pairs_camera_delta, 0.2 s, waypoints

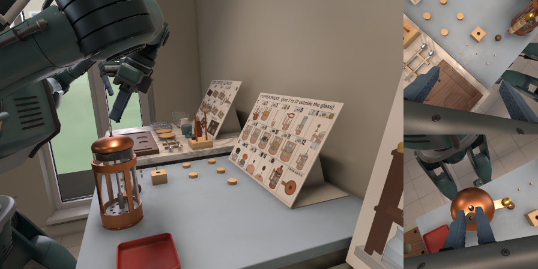R -204 -49 618, -46 87 21, -4 -25 97, 17. L -291 -164 967, 36 93 -6, -68 21 -70, 98. Base. Camera 367, -6 -97 -24

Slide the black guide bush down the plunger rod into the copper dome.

R: position x=-1 y=+1 z=+0 rotation rx=-0.3 ry=-0.1 rz=+0.1 grip=-2 | L: position x=+0 y=+0 z=+0 | base forward=+0 left=+0 turn_left=+0.0
